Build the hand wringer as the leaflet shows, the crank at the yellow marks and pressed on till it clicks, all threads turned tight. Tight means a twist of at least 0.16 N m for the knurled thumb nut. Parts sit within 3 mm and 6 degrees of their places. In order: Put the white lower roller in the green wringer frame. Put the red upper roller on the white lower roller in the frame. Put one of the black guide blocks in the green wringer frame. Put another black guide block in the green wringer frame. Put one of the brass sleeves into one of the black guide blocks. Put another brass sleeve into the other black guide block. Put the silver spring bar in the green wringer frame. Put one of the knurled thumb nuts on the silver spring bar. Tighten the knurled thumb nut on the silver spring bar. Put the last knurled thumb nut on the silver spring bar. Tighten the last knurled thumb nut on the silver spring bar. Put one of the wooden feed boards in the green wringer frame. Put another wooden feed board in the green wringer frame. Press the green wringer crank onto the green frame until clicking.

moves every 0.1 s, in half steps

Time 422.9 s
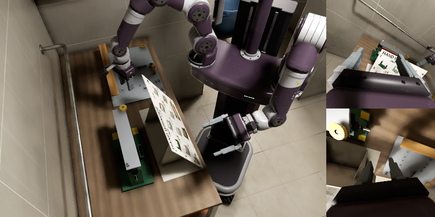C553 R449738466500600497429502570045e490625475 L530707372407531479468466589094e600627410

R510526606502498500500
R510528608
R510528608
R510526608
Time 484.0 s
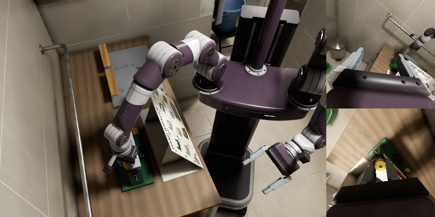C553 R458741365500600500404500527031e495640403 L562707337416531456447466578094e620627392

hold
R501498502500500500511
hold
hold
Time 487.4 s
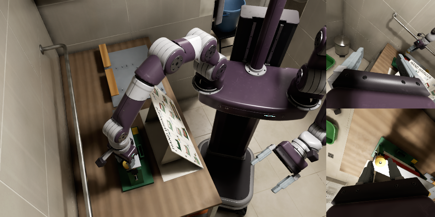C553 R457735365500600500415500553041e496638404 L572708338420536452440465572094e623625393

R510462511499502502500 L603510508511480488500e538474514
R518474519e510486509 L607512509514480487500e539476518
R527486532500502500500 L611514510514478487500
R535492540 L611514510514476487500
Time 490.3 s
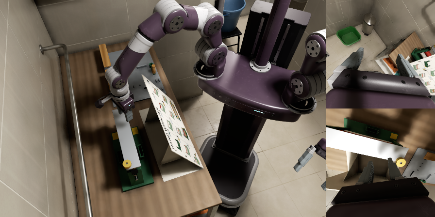C553 R453731416500600500434500576041e499629442 L609716339445569453419471551094e631615396

B497495454
B496494443
B495494440
B496495445
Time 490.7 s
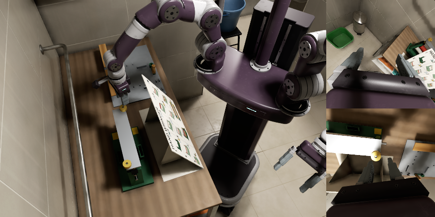C553 R447731440500600500447500585041e497629458 L590716340439569462428471563094e620615392

B497496457
B498498475
B499498487
B501497481
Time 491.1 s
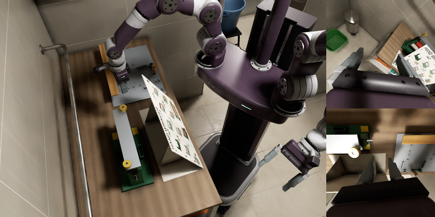C553 R446731454500600500454500589041e497629468 L579716342435569467434471569094e614615391

B502495465
B502493450
B502491441
B502491439
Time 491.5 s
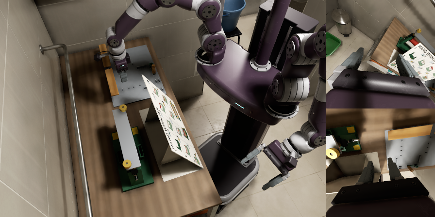C553 R444731474500600500467500594041e497629481 L562716345432569476444471577094e603615390

B502492446
B501494458
B501497476
hold
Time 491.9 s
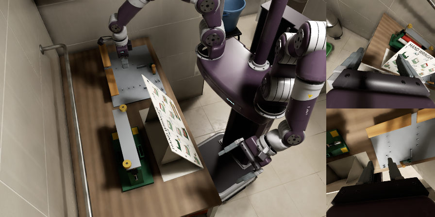C553 R445731493500600500479500598041e498629493 L545716351429569485454471584094e592615390

hold
hold
hold
hold
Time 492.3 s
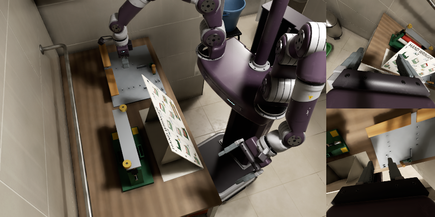C553 R445731492500600500479500598041e498629493 L546716350429569485454471584094e592615390

R501500502
R503506501e500506500 L503506501e500506500
R502516499e500518500 L502516499e500518500
R502526499e500530500 L502528499e501530502
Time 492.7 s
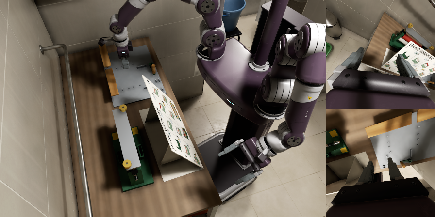C553 R445733493500600500479500598041e498631493 L546718350429569485454471584094e592617389

R501538502e500540500 L501538502e500540500
R501548502e498546501 L501548502e500546496
R501552502e496550500 L501554502e500550491
R502550499e497548499 L502552499e499550494
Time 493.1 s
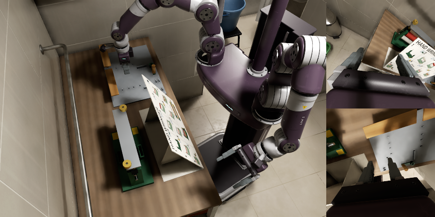C553 R445743493500600500479500598041e498640493 L546728351429569485454471584094e592626388

R502548499e500548500 L502548499e499548498
R503544501e500546500 L503544501e501546502
R501542502e500544500 L503542501e501544502
R501540502e500544500 L503542501e501544502
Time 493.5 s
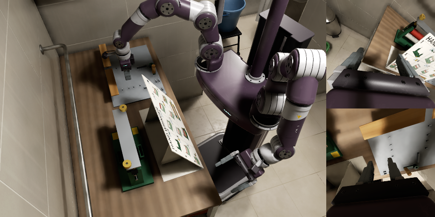C553 R445753493500600500479500598041e498650493 L546738350429569485454471584094e592636388

R502542499e502544499 L501542502e501544502
R502542499e502544499 L501542502e501544502
R503544501e500544500 L503544501e500544500
R501542502e500544500 L503544501e500544500
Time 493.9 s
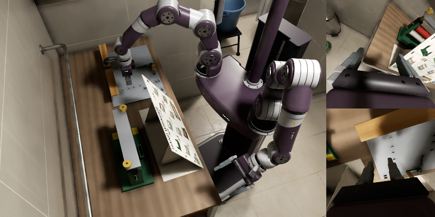C553 R445762493500600500479500598041e498660493 L546747350429569485454471584094e592645388

R501540502e500544500 L502540499e501542502
R502542499e500544500 L500542500e500544500
R502542499e500544500 L500544500e500544500
R501540502e502542499 L503540501e501542502
